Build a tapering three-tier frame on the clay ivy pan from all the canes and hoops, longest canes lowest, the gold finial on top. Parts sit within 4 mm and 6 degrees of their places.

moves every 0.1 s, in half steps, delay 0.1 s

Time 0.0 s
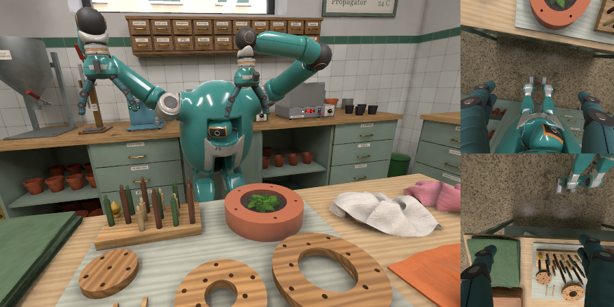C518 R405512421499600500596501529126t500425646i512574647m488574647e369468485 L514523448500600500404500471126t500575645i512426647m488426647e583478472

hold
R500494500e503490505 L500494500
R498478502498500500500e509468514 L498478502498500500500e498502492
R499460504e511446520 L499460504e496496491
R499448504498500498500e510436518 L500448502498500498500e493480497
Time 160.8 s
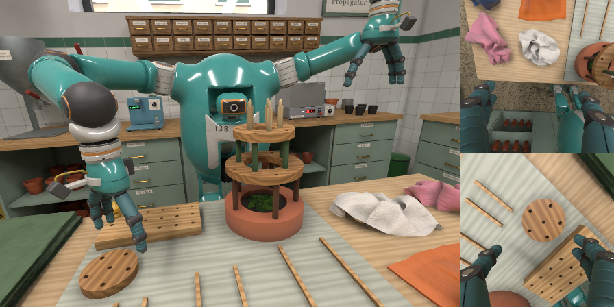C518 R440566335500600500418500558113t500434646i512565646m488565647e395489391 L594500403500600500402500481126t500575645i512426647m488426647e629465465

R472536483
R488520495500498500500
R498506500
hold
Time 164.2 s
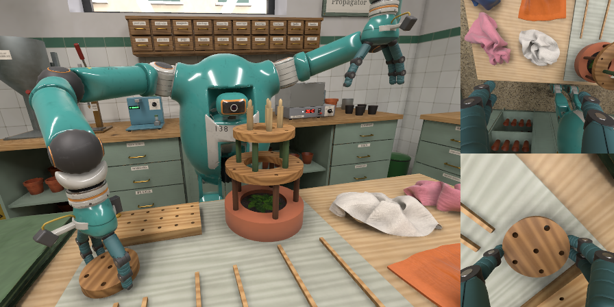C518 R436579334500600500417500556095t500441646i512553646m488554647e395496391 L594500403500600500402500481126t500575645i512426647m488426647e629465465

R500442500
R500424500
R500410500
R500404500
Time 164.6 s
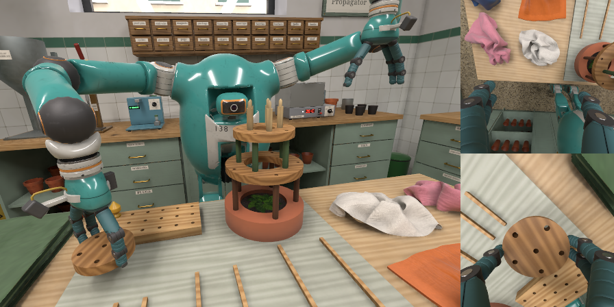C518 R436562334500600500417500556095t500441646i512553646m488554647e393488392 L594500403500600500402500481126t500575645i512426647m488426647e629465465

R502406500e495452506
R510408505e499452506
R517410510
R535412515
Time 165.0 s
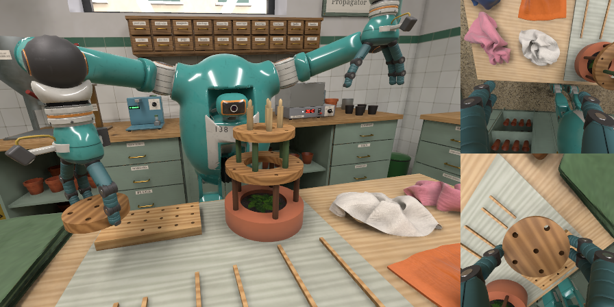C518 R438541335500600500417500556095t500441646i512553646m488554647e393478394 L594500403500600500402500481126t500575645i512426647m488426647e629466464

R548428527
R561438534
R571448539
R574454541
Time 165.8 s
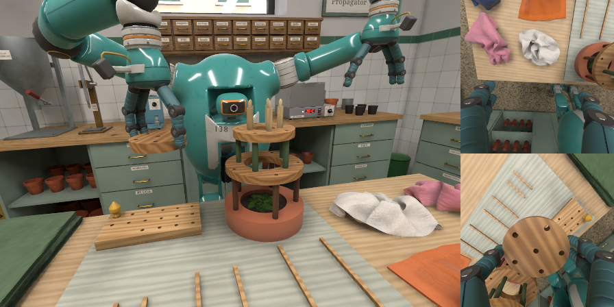C518 R468518351500600499418500557095t500441646i512553646m488554647e405468389 L594500403500600500402500481126t500575645i512426647m488426647e629466464

R572456541
R574456541
R574456541502500500500
R572456541
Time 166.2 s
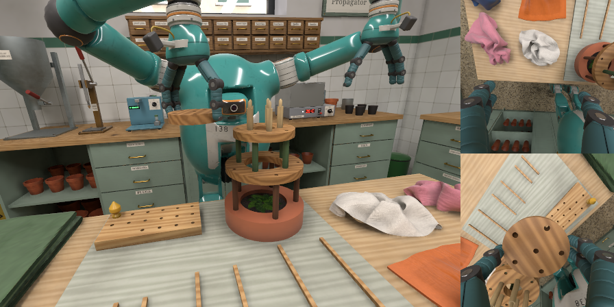C518 R484508360500600500418500557095t500441646i512553646m488554647e416461387 L594500403500600500402500481126t500575645i512426647m488426647e629466464

R572456541
R574454541
R574454541
R572456541
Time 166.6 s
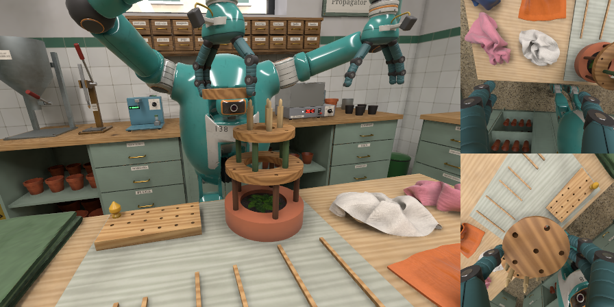C518 R500498369500600500418500557095t500441646i512553646m488554647e430455387 L594500403500600500402500481126t500575645i512426647m488426647e629466464

R572462541500502500500
R571486539
R563512536e552492505
R538532522
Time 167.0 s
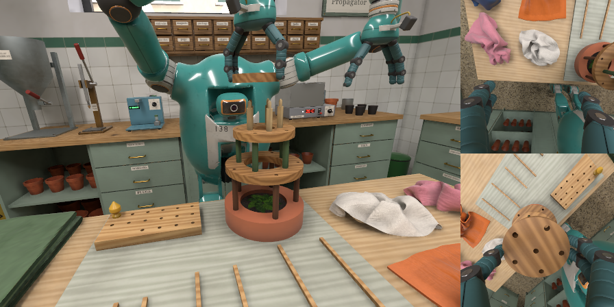C518 R516495378499600500418499558095t500441646i512553646m488554647e444452388 L595500403500600500402500481126t500575645i512426647m488426647e629466464

R513536507
R500524500
R498508500
hold
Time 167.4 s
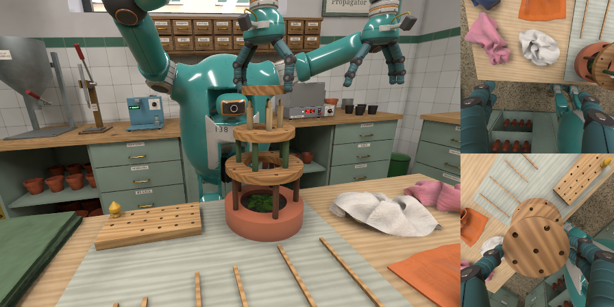C518 R517500379500600500418500558095t500441646i512553646m488554647e445454387 L594500403500600500402500482126t500575645i512426647m488426647e629466464

hold
hold
hold
R498508502498500498500
R498516502
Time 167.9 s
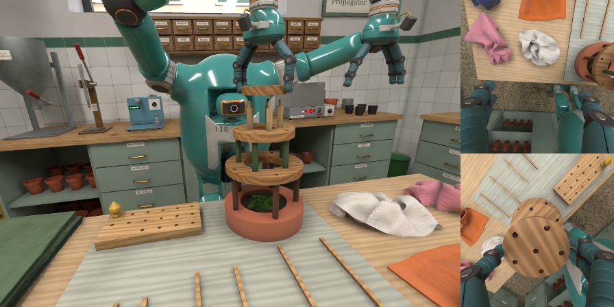C518 R517500379500600500418500558095t500441646i512553646m488554647e444454387 L594500403500600500402500481126t500575645i512426647m488426647e629466464

R498516502
R500514500
R500514500
R500516502
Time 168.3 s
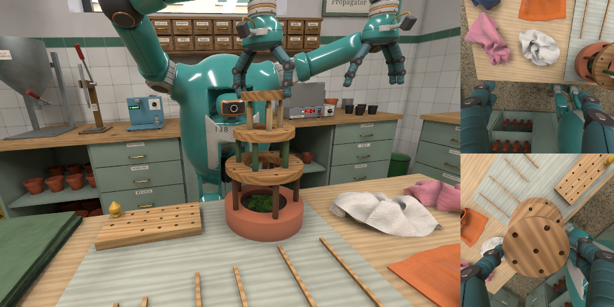C518 R517504379501600499418501558095t500441646i512553646m488554647e443455386 L594500403500600500402500481126t500575645i512426647m488426647e629466464

R500516500
R500516500
R500510500
hold
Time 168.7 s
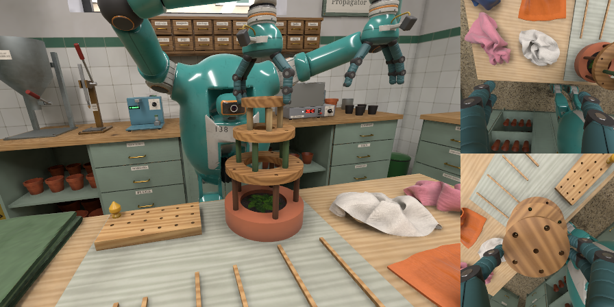C518 R517507379501600499418501558095t500441646i512553646m488554647e443457386 L594500403500600500402500481126t500575645i512426647m488426647e629466464

hold
Rt500508501i500494501m500494501
Rt500499500i500500501m500500501
Rt500499500i500502500m500502500
Rt500497500i500502500m500502500
Rt500497500i500503500m500503500
Rt500493500i500509500m500508500
Rt500495500i500509500m500509500
Rt500498500
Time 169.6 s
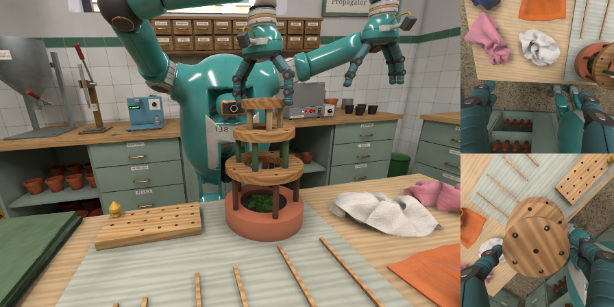C518 R517507379501600499418501558109t500434645i512560647m488560647e443457386 L594500403500600500402500481126t500575645i512426647m488426647e629466464

hold
hold
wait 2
R500490500
R500474500
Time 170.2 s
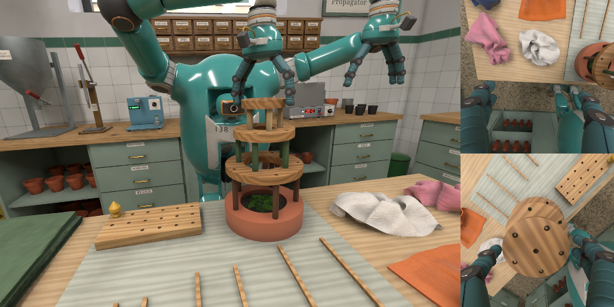C518 R517507379501600499418501558114t500434645i512564647m488565647e443457386 L594500403500600500402500481126t500575645i512426647m488426647e629466464

R500462500
R500462500
R502474500
R500490500
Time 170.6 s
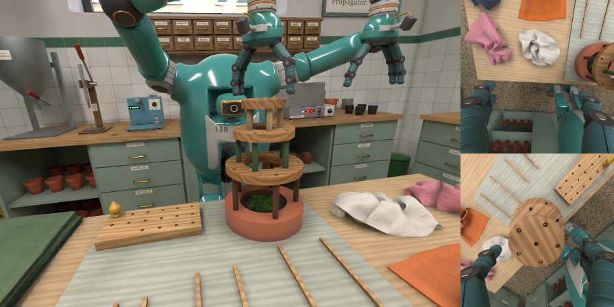C518 R517499379501600499418501558114t500434645i512564647m488565647e444453387 L594500403500600500402500481126t500575645i512426647m488426647e629466464

R500498500
hold
hold
R494476499t500510500i500492500m500493500
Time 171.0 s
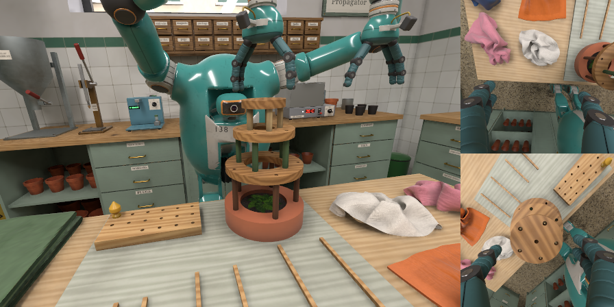C518 R517499379501600499418501558114t500434645i512564647m488565647e444453387 L594500403500600500402500481126t500575645i512426647m488426647e629466464

R482460498t500513500i500489500m500489500
R452478497500506500500t500512500i500489500m500489500
R420512496500512500500t500507500i500489500m500489500
R404536497500512500500t500504500i500489500m500489500
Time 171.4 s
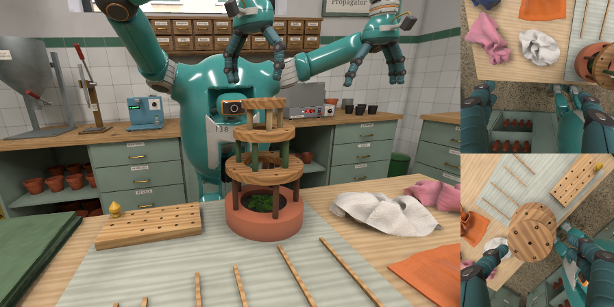C518 R507495379501600499421501561089t500447646i512552647m488553647e434452388 L595500403500600500402500481126t500575645i512426647m488426647e629466464

R404548497500512500500t500504500i500489500m500489500
R406554497502512500500t500505500i500488500m500489500e404522511
R408554497502512500500t500507500i500488500m500489500
R406552497502512502500t500509500i500488500m500488500
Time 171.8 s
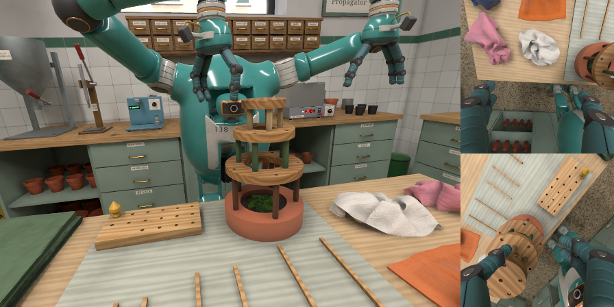C518 R486507378501600499427501568070t500452646i512539647m488540647e412457390 L594500403500600500402500481126t500575645i512426647m488426647e629466464

R404554495500512502500t500509500i500488500m500488500
R406554495500510500500t500509500i500495500m500489500
R406554497502510500500t500511500i500494500m500494500
R406554497502512500500t500512500m500496500
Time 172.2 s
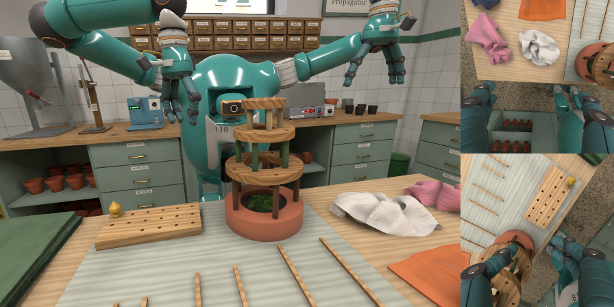C518 R465519377501600500433501574048t500463646i512529647m488528647e393464398 L594500403500600500402500481126t500575645i512426647m488426647e629466464

R406554497500512502500t500501499m500497499e426518555
R406552497500512502500t500504499i500494499m500494499e434512560
R408552497500512500500t500501500i500499500m500499500
R408554495500512500500t500508499i500496499m500496499
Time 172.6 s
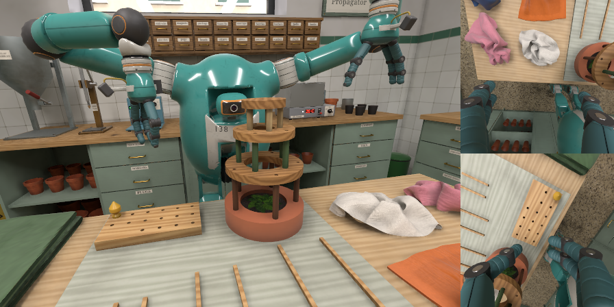C518 R444531377501600500440501580037t500469645i512524646m488523646e378468411 L594500403500600500402500481126t500575645i512426647m488426647e629466465

R408556495500512502500t500502500i500502500m500502500
R412562495500512502500t500502500i500499500m500500499
R422570496500512500500t500501501i500502501m500503501
R440582498500508500500
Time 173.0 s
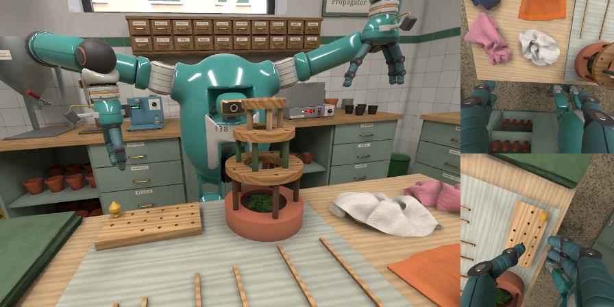C518 R425545376500600500448500585034t500473645i512524647m488524646e369471422 L594500403500600500402500481126t500575645i512426647m488426647e629466464

R460588498i500501500
R480574498
R494552501
R500526502
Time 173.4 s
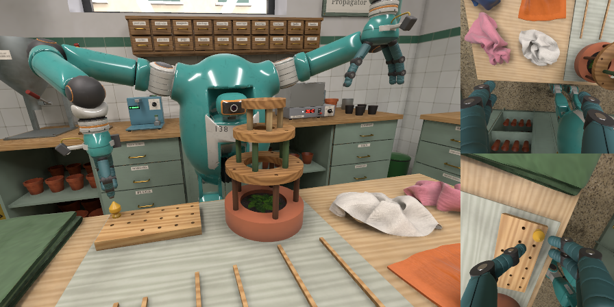C518 R419561376500600500449500586035t500474646i512525647m488526647e368475422 L594500403500600500402500481126t500575645i512426647m488426647e629466464

hold
R500500500
hold
hold
R500522500
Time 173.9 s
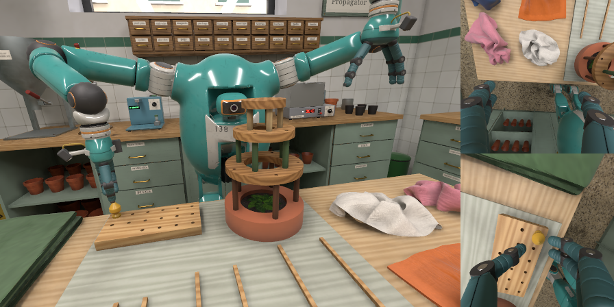C518 R419562376500600500449500586035t500474646i512525647m488526647e368476422 L594500403500600500402500481126t500575645i512426647m488426647e629466464

R500544502
R500550502e506512484
R500542500
R502524500
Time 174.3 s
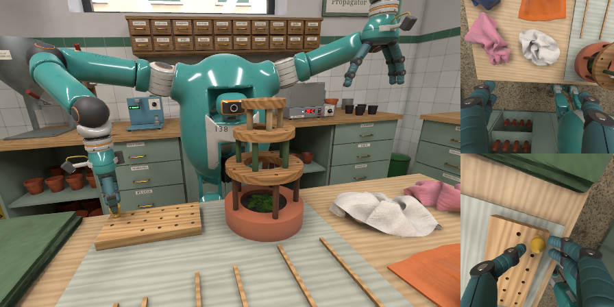C518 R419571376500600500449500586035t500474646i512525647m488526647e369479419 L594500403500600500402500481126t500575645i512426647m488426647e629466464

R500508502
hold
hold
Rt500505500i500495500m500494500
hold
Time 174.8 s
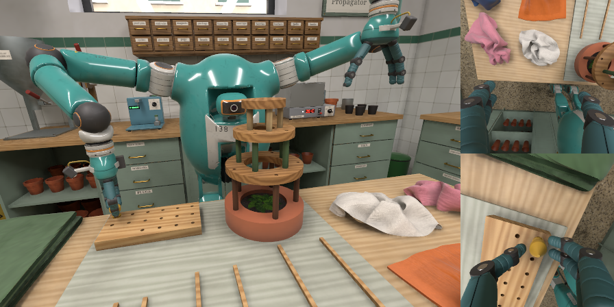C518 R419572376500600500449500586033t500475646i512524647m488525647e369479418 L594500403500600500402500481126t500575645i512426647m488426647e629466464

Rt500505500i500495500m500494500
Rt500505500i500495500m500494500
Rt500505500i500495500m500494500
Rt500503500i500495500m500497500
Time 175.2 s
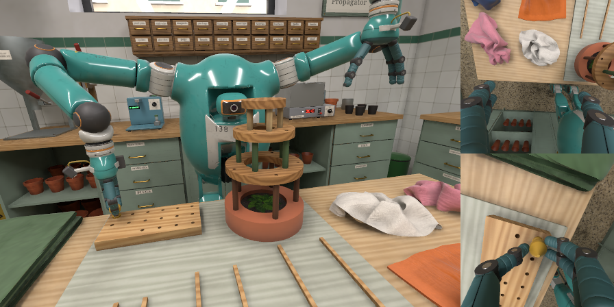C518 R419572376500600500449500586021t500480646i512519647m488518647e369479419 L594500403500600500402500481126t500575645i512426647m488426647e629466464

Rt500502499i500499500m500498499
Rt500505498i500497499m500495498
Rt500507497i500496498m500494497
Rm500494498
Rt500507498
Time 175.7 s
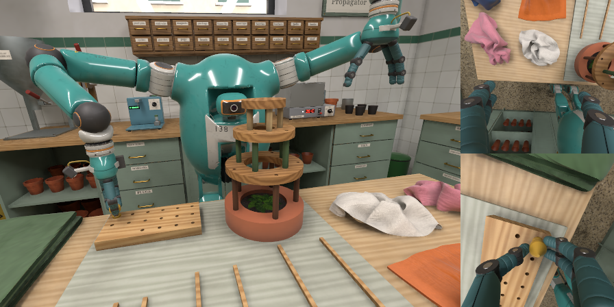C518 R419572376500600500449500586020t500481646i512517647m488518647e369479419 L594500403500600500402500481126t500575645i512426647m488426647e629466464

hold
R500492500
R500478500
R502462498
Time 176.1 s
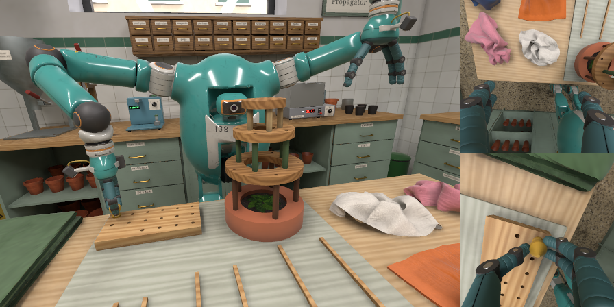C518 R419571376500600500449500586020t500481646i512518646m488518647e369478419 L594500403500600500402500481126t500575645i512426647m488426647e629466464

R506450501
R522440500
R548432501
R568430503
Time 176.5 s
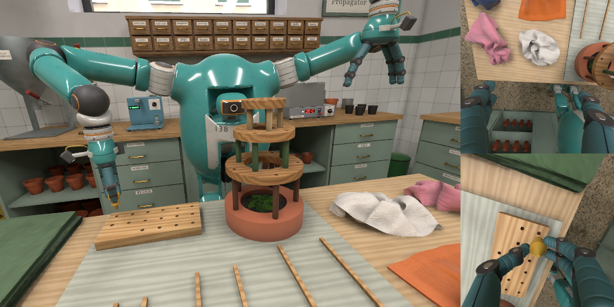C518 R423559376500600500449500586020t500481646i512518646m488518647e369475420 L594500403500600500402500481126t500575645i512426647m488426647e629466464

R578432502
R580434502
R582434502e541480452
R580434502e549476451
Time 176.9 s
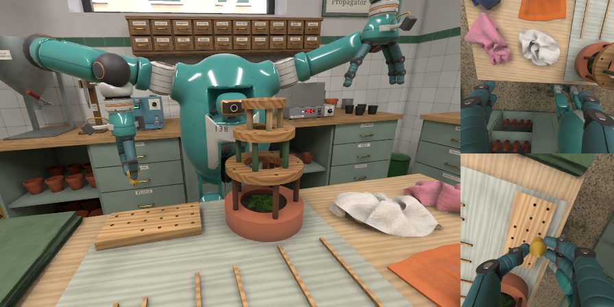C518 R440544376500600500449500586020t500481646i512518646m488518647e377472410 L594500403500600500402500481126t500575645i512426647m488426647e629466464

R580434502
R582434502
R582434502
R580434502
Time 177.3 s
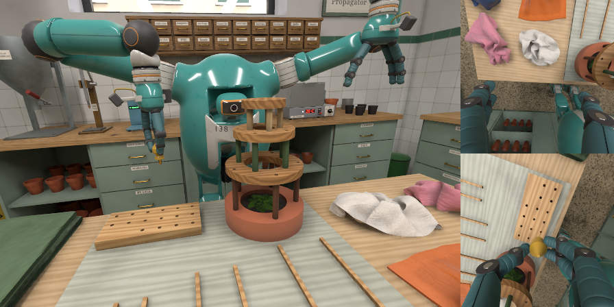C518 R458529377500600500449500586020t500481646i512518646m488518647e389467399 L594500403500600500402500481126t500575645i512426647m488426647e629466464

R580434502
R580434502e573464469
R582434502
R580436502
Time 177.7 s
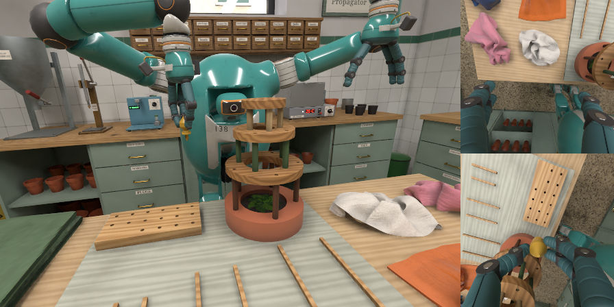C518 R476514377500600500449500586020t500481646i512518646m488518647e406460392 L594500403500600500402500481126t500575645i512426647m488426647e629465464

R580436502
R582434502500500500500
R582434502
R582434502
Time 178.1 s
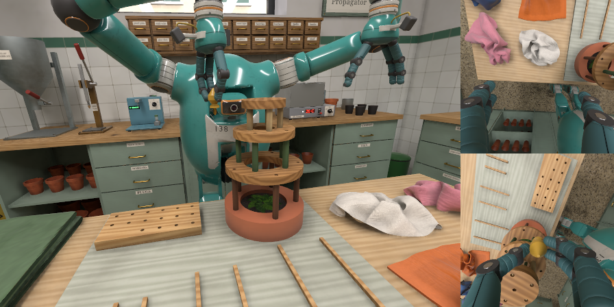C518 R494500378500600500449500586020t500481646i512518646m488518647e424453389 L594500403500600500402500481126t500575645i512426647m488426647e629465464

R580434502
R580448504
R578468502
R560496502
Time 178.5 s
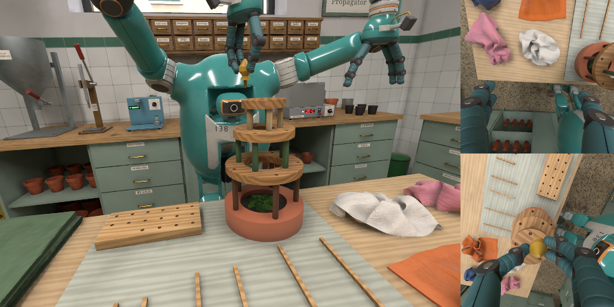C518 R512487379500600500449500586020t500481646i512518646m488518647e443447391 L594500403500600500402500481126t500575645i512426647m488426647e629465464

R528524501
R506530499
hold
hold
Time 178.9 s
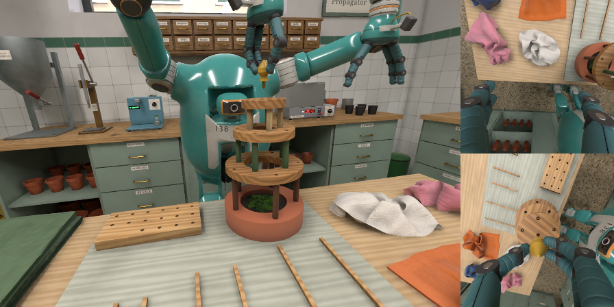C518 R518491379500600500449500586020t500481646i512518646m488518647e446449390 L594500403500600500402500481126t500575645i512426647m488426647e629466464

hold
hold
hold
hold
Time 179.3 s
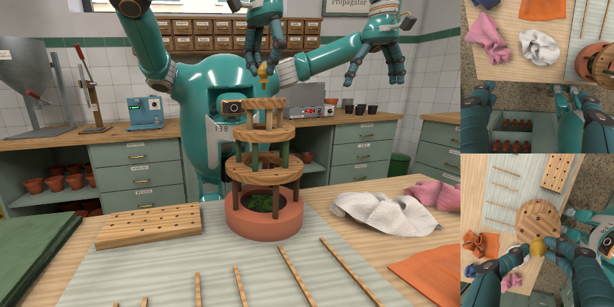C518 R518491379500600500449500586020t500481646i512518646m488518647e446449390 L594500403500600500402500481126t500575645i512426647m488426647e629465465

R500514502
R500526502
R498528500502500500500
R498524500e492504497
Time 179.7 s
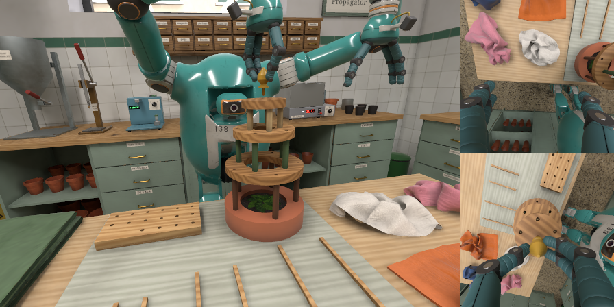C518 R518495379500600501449500586020t500481646i512518646m488518647e445451389 L594500403500600500402500481126t500575645i512426647m488426647e629465465

R500524500
R500524502
R500516500
R500506500
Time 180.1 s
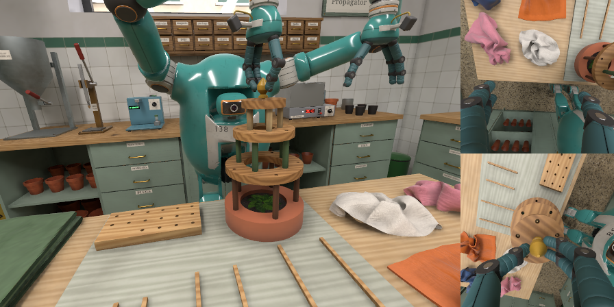C518 R518500379500600501449499586020t500481646i512518646m488518647e445452388 L594500403500600500402500481126t500575645i512426647m488426647e629466464

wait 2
Rt500505498i500497499m500496499
Rt500502500i500499500m500499500
Rt500499500i500501500m500501500
Rt500498500i500502500m500502500
Rt500497500i500504500m500503500
Rt500496500i500505500m500504500
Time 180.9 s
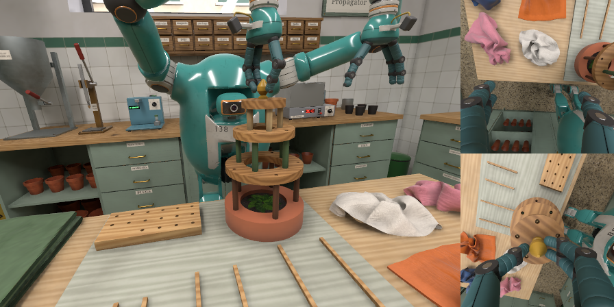C518 R518500379500600501449499586024t500479646i512520647m488520647e445452388 L594500403500600500402500481126t500575645i512426647m488426647e629466464

Rt500492500i500508500m500508500
hold
hold
hold
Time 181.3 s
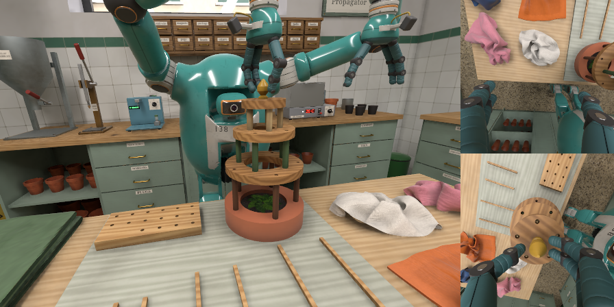C518 R518500379500600501449499586039t500471646i512527647m488527647e445452388 L594500403500600500402500481126t500575645i512426647m488426647e629466464

R500496500
R500480500
R498460500
R488442499
